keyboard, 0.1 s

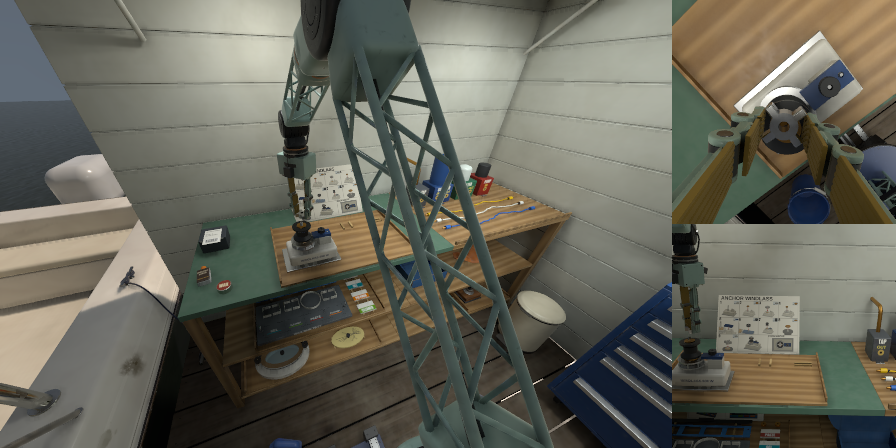R -143 470 811, 0 100 2, 88 1 -48, 45. Base. Camera 722, 0 55 83, 100 0 0

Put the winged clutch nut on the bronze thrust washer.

> a1 s5 q3 x14
